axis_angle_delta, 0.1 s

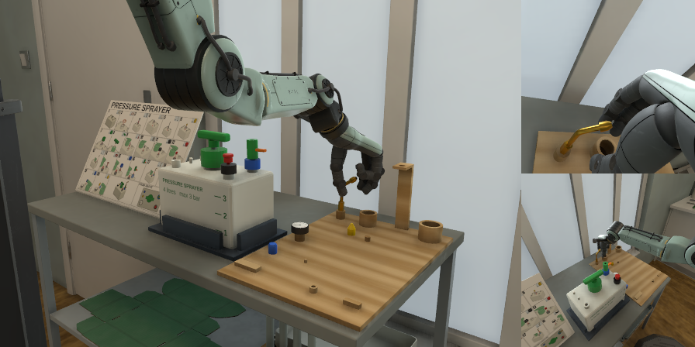R 438 563 97, 1 12 -99, 90 44 6, 36, tips 19 28 148, 31 84 150, 8 83 150, -13 49 79. Base. Camera 301 -458 385, -7 97 -24, 100 7 -1

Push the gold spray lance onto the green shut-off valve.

position: -0.8 0.9 -1.1; rotation: -0.02 0.00 1.00 0.7; gripper: 3.6; thumb: 0.0 0.0 0.0; ring: 0.0 0.0 0.0
base: 0.0 0.0 0.0
